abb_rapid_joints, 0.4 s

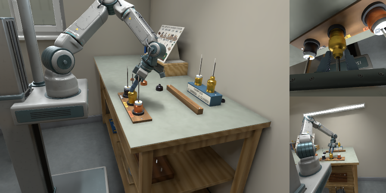R joints -33 45 -60 116 35 77 -27, 394 -54 98, -47 19 -86, -38 -93 0, 33. Torso joints 551. Base. Camera 215 -931 432, 25 89 -39, 97 -26 2
MoveAbsJ [-32.7,45.2,-59.6,116.2,35.3,77.0,-27.1], vmax, fine, tool0;
g_MoveTo 33.1;
Set_torso [550.6];
Set_base [0.0,0.0,0.0];

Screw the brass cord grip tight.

MoveAbsJ [-44.0,40.1,-55.6,119.7,15.0,60.8,-51.9], vmax, fine, tool0;
g_MoveTo 38.7;
